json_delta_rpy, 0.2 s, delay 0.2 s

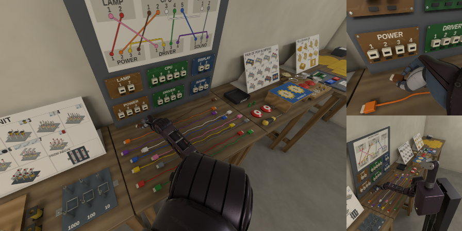R 465 -478 929, 68 25 -69, 38 -92 4, 7, tips 14 26 105, 13 53 106, 5 38 52, -9 36 47, -18 35 43. Base. Head -65 43. Camera 85 -78 1495, 31 -66 -68, -90 -43 0

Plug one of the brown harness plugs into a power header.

{"arm": {"position": {"x": -4.6, "y": -6.1, "z": 6.7}, "rotation": {"roll": -0.1, "pitch": 0.3, "yaw": -7.9}, "grip": 0.00, "thumb": {"thumb_x": 0.2, "thumb_y": 3.1, "thumb_z": -2.0}, "index": {"index_x": 0.3, "index_y": -3.2, "index_z": -2.0}}}
